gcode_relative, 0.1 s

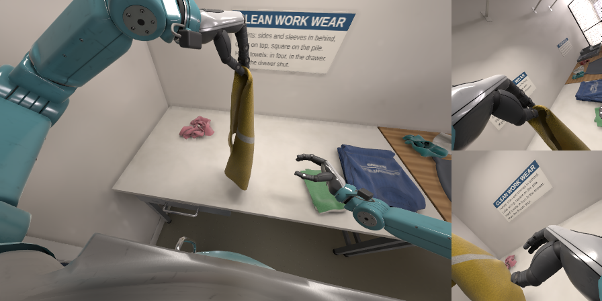R 447 -194 1085, 20 97 -15, 98 -21 0, 56, tips 15 11 124, 21 82 125, 4 82 125. L 482 42 1390, 29 -40 -87, -73 49 -47, 0, tips 19 -35 125, 22 -50 126, 5 -46 124. Base. Head 10 50. Camera 100 14 1533, 63 11 -77, 18 -98 0

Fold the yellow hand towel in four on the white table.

T1 G91 G1 X0.1 Y0.7 Z1.2 A0.2 B0.1 C-0.4 S56.2
T2 G91 G1 X2.5 Y1.3 Z-0.4 A-0.4 B0.0 C2.4 S0.0
